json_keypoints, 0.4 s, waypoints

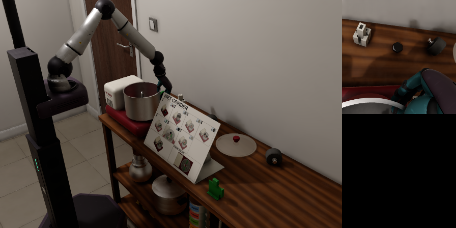R 545 -130 190, -32 34 -88, 76 -47 -46, 1, tips 16 45 122, 22 60 127, 4 62 127, -13 57 122, -27 52 109. Base. Camera -456 -1547 1054, 53 69 -50, 79 -62 -3
{"arm": {"points": [583.4, -170.8, 296.3, 537.0, -125.0, 195.0, 553.0, -134.8, 185.4], "thumb": [15.9, 45.2, 121.9], "index": [22.4, 60.2, 127.0], "middle": [4.2, 62.2, 126.8], "ring": [-13.4, 56.6, 122.3], "little": [-27.2, 52.1, 109.3]}, "base": [0.0, 0.0, 0.000]}

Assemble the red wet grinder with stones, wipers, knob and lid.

{"arm": {"points": [583.7, -172.8, 296.1, 530.4, -121.2, 200.0, 558.5, -138.3, 182.5], "thumb": [15.8, 34.5, 123.4], "index": [22.5, 70.2, 126.7], "middle": [4.1, 70.3, 126.3], "ring": [-14.7, 68.9, 122.7], "little": [-27.2, 62.5, 109.3]}, "base": [0.1, 0.6, 0.000]}
